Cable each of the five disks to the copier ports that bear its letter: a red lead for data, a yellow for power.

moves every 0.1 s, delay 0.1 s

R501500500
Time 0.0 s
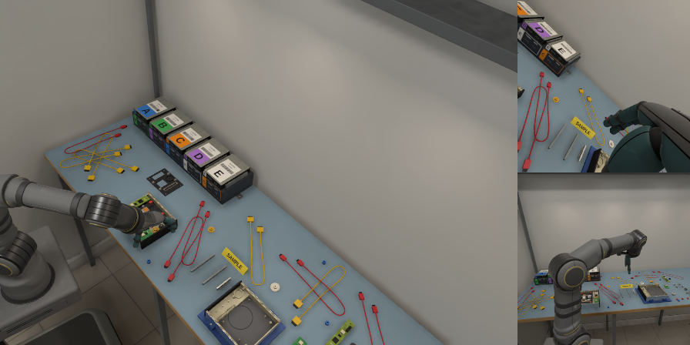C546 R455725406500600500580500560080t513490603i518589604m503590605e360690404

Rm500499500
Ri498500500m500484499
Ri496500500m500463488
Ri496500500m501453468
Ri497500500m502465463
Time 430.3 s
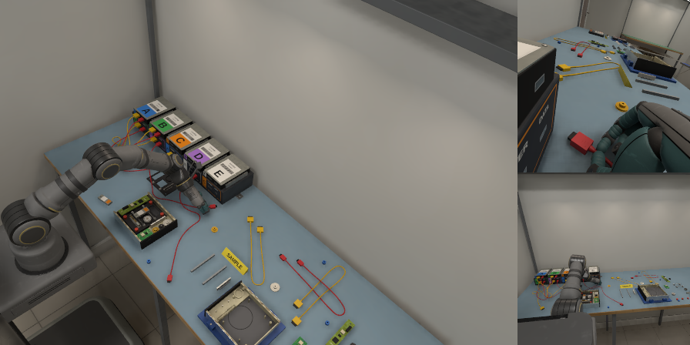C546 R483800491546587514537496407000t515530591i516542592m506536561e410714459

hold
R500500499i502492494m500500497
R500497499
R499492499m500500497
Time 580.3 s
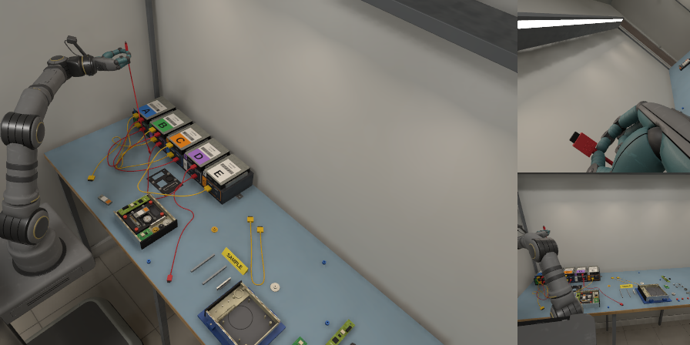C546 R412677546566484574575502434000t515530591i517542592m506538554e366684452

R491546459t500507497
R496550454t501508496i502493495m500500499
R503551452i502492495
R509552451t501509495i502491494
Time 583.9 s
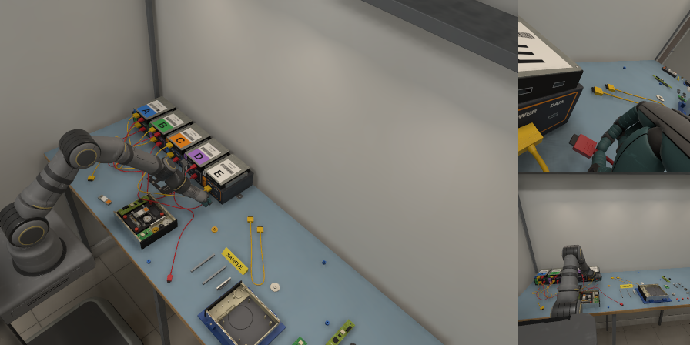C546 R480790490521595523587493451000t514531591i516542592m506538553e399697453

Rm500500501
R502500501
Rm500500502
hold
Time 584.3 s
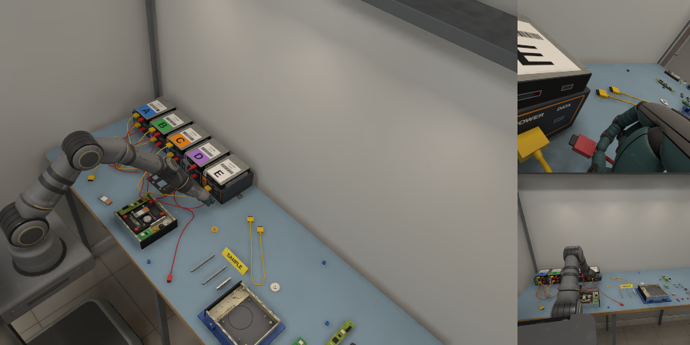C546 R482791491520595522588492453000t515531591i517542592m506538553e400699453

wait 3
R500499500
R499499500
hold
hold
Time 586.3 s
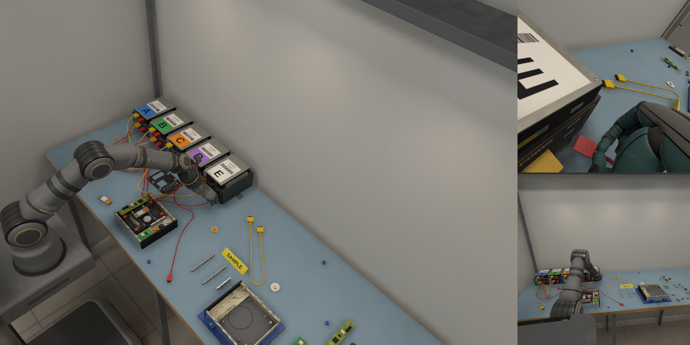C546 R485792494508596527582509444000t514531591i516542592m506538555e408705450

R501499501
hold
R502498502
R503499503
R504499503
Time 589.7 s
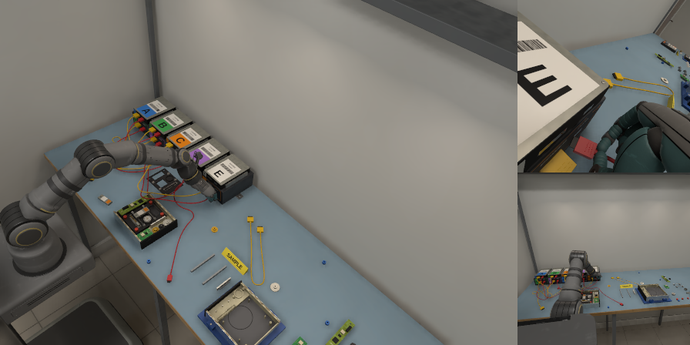C546 R484791497510596526578509438000t513531591i516542592m506538553e407706453

Rt502504498i501496497
Rm500500501
hold
hold
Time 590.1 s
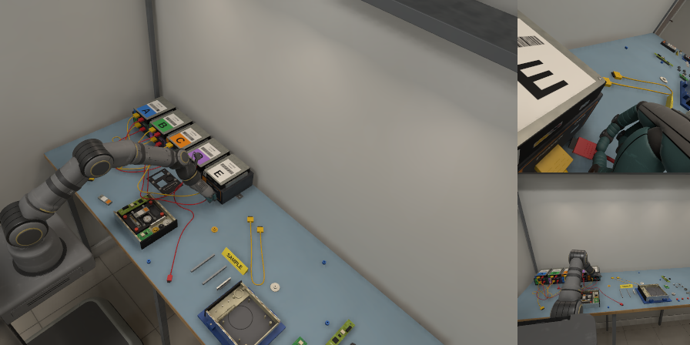C546 R483791496510596525578508438000t514531591i517542592m506538553e406705453

Rm500500501
hold
R501500499501500502500
R502500498502500504500
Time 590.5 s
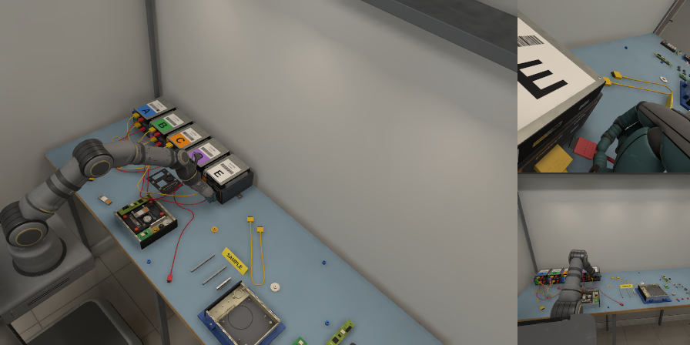C546 R483791496510596525578508438000t513531591i516542592m506538554e406705453

R504500496504500509500
R507500494506500513500
R508500494507500515500
R507500495507500514500
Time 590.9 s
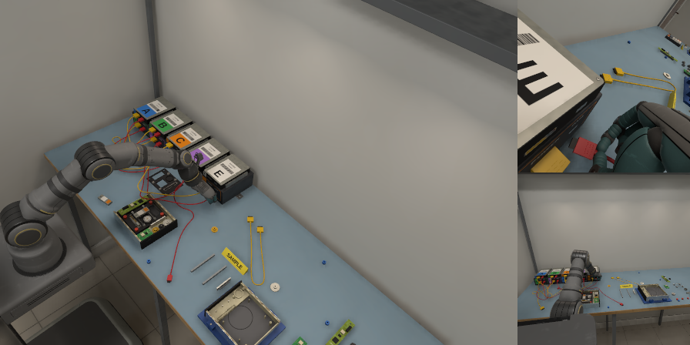C546 R484792496503596528577516439000t513531591i516542592m506538555e409706450

R505500497505500510500
hold
R501499499502500503500
hold
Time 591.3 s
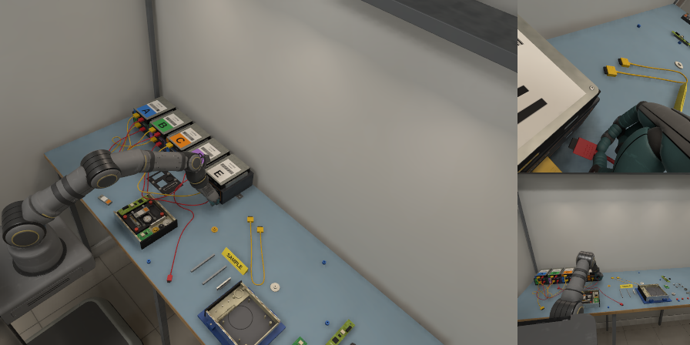C546 R485792495492594534575528440000t513531591i516542592m506538555e413709446

hold
R500500500
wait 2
R501499500
R501498501
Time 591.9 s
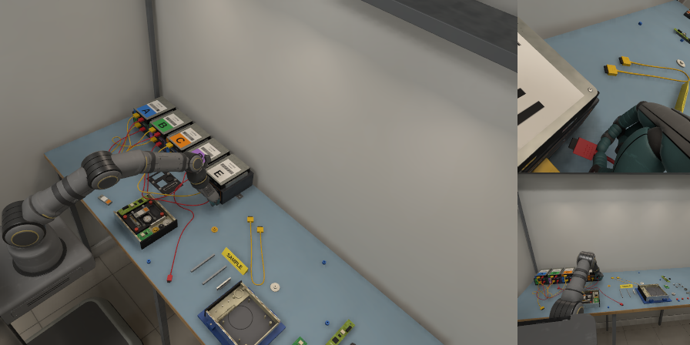C546 R485792495491593535574530440000t513531591i516542592m506538555e413709446

R502497501
R502497502
R503497502
R503498503
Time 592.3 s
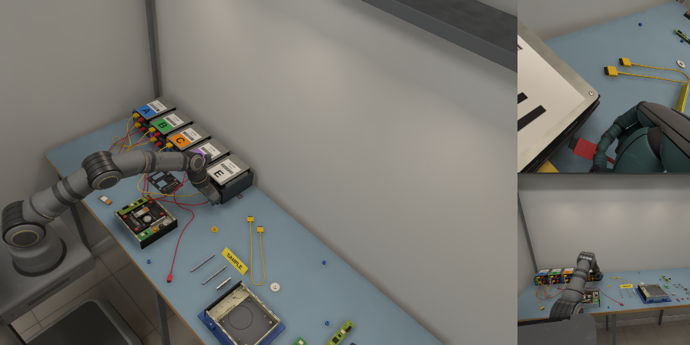C546 R486791495491593535574530440000t513531591i516542592m506538555e413709446

R503499503
R503499502500502500500
R502499501500504500500
R501499501500510500500t502505498i501495497
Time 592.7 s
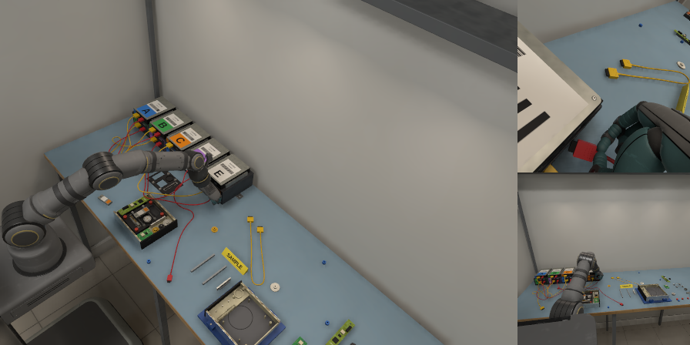C546 R486791495491593535574530439000t513531591i516542592m506538555e414710446

R500500501500516500500t502506497m500500499
R499500502500521500500i501494496
R498500502499524500500t502507497i500493496
R495499503499525500500i500494496m500500499
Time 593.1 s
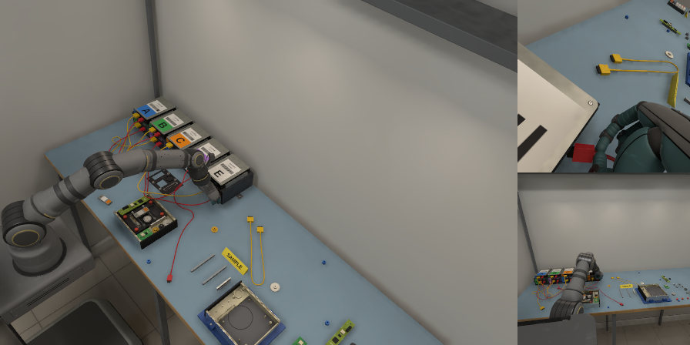C546 R486791496496593536564530429000t513531591i516542592m506538554e414711448

R494499504500524500500
R495500505500520499500t503508496i502493495
R497500506t502509495i501492494
R499501507500505500500
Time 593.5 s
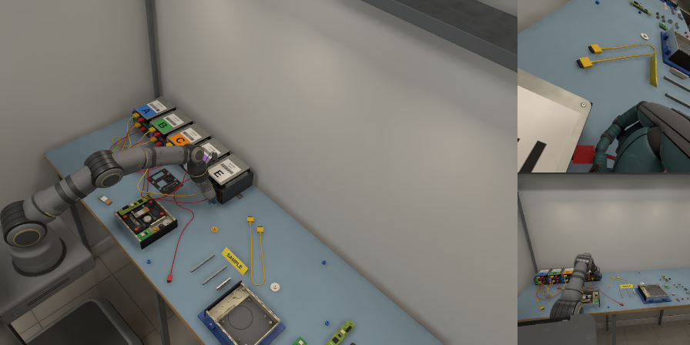C546 R485790497505593536545530416000t513531591i516542592m506538553e413714452

R501500506500497500500
R502500505500489500500
R503501504500483500500
R504501504500478500500
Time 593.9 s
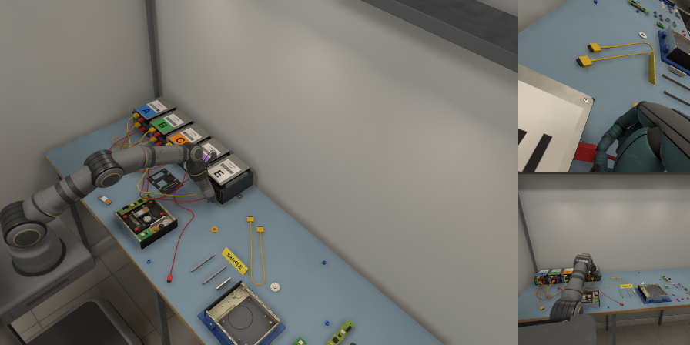C546 R484790498504593535547529417000t513531590i516542591m506538553e413715453

R503502504500476500500
R503501505500474500500
R503501505501474500500
R503501506501476500500
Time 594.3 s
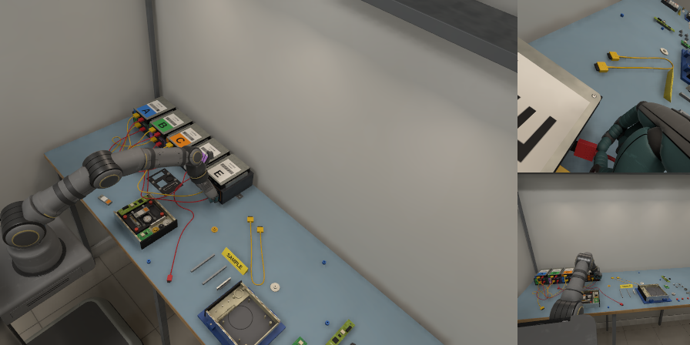C546 R485790497496594535565529430000t513531590i516542591m506538553e413712449

R503501506501480500500
R503500506500485500500
R502501506
hold
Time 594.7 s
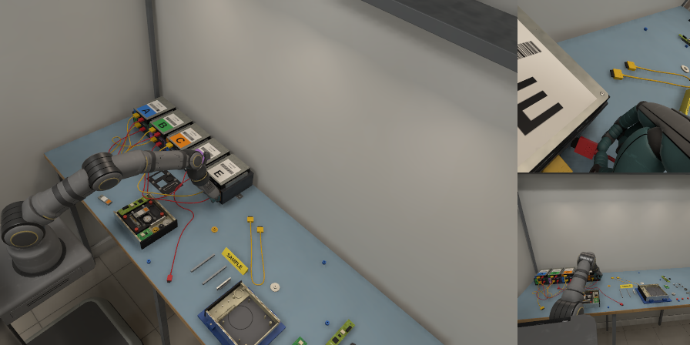C546 R485790497489593534578529444000t513532590i516543591m506538553e414710446

hold
hold
R500501506
R498501504
R496501502
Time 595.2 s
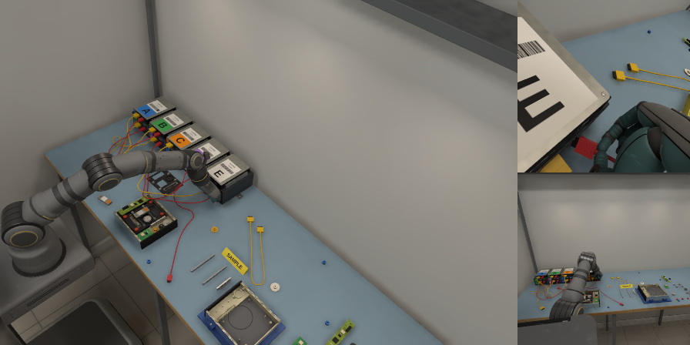C546 R485790497488594533579529446000t513532590i516542591m506538553e414710445

R495501500
R494501498
R496501497
Rt502507497i501492495
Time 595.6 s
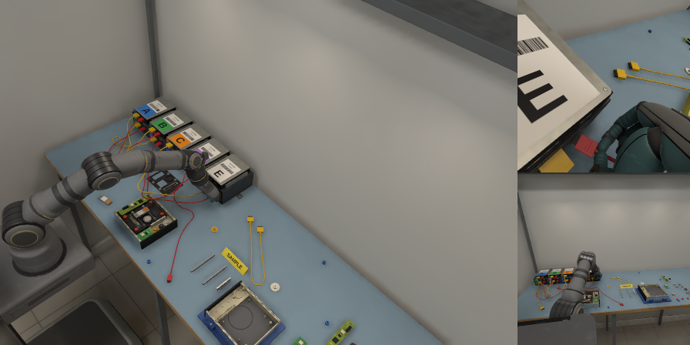C546 R484790498488593534579529446000t513532590i516542591m506538553e414709445

R499500498t502505498i501494497
Rt502504498i501495497
Rt501504498m500500501
hold
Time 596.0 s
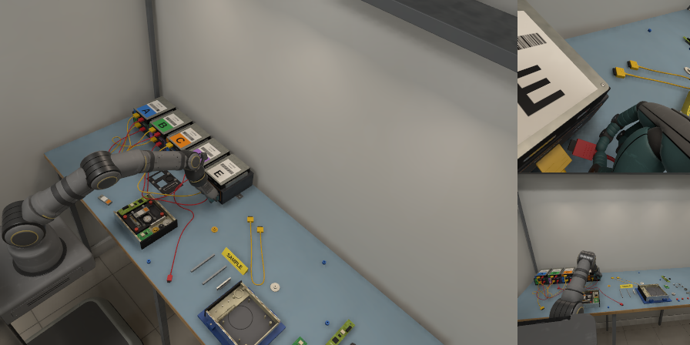C546 R483791497488593533579529446000t514531591i518542592m506538553e413708444

hold
Ri498496497m500500501
hold
hold
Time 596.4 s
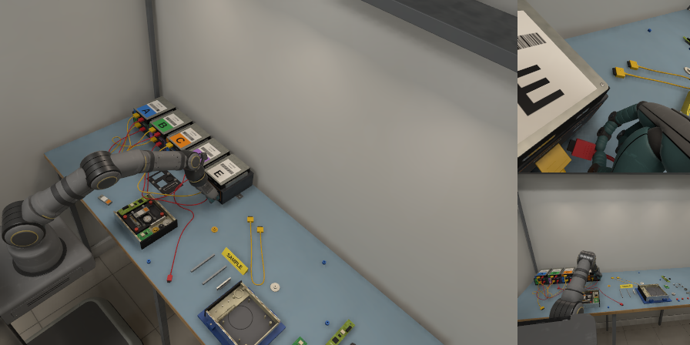C546 R483791497488593533579529446000t514531591i518542592m506538554e413708444

hold
hold
hold
R502500497501504500500
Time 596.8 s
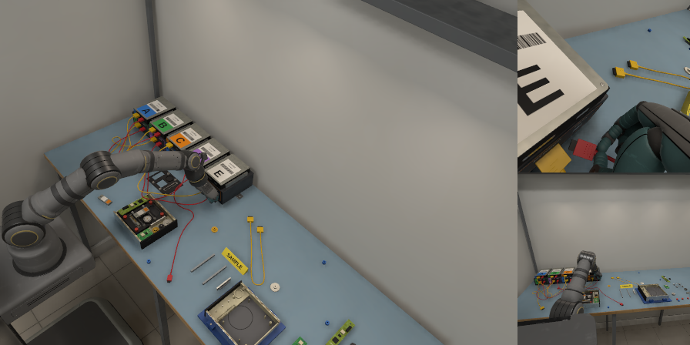C546 R483791497488593533579529446000t513531590i516542592m506538554e413708444

R504501495501507500500
R506501494501511499500
R506502494501511499500
R505501496500509499500
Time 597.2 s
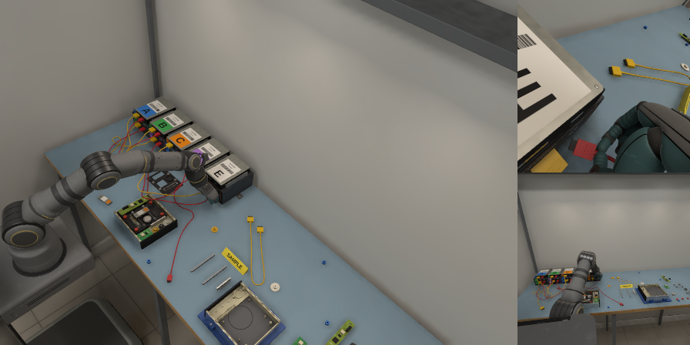C546 R484791496490593535576530443000t513531590i516542592m506538554e413708444

R503501497500505500500
hold
hold
hold
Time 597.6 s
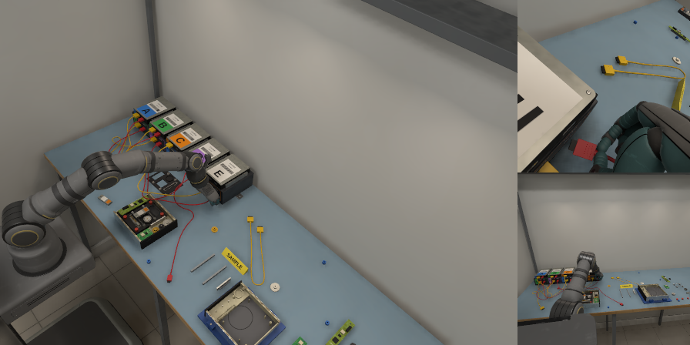C546 R485791495493593536572529437000t513531590i516542592m506538554e414709445

R500499500
hold
R500500500503500499500
R500501500505500498500
R500502499507500497500
R499502499508500496500
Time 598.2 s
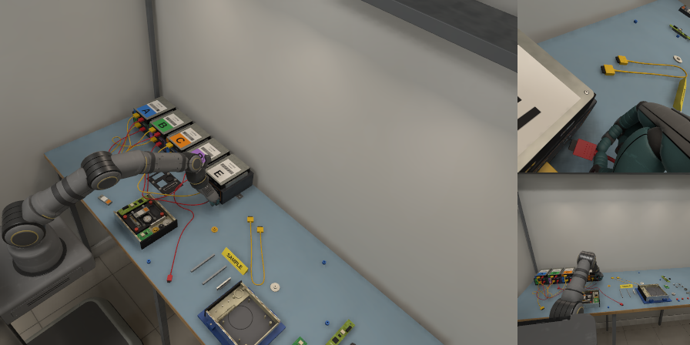C546 R485791495494592538572530438000t513531590i516542592m506538554e413708445

hold
hold
hold
hold
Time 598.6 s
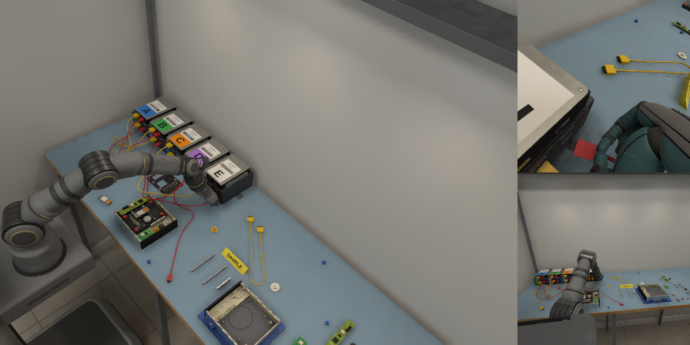C546 R485792495497590543573532440000t513531590i516542592m506538554e413706443

hold
R501500500
R501500501
R502501502
R503501502
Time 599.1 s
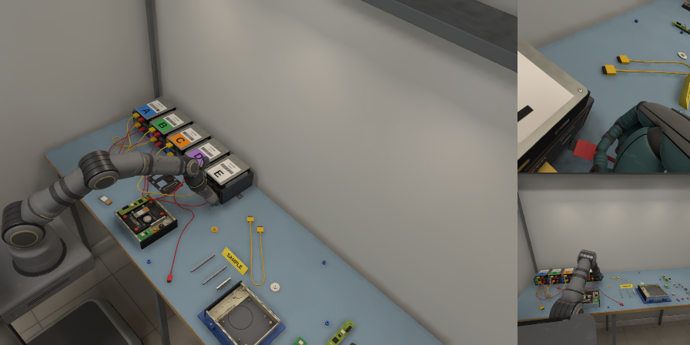C546 R485792495497590544573532440000t513531590i516542592m506538554e413706443

R503501503
R504500503
R503500503500501500500
R503499502500502500500
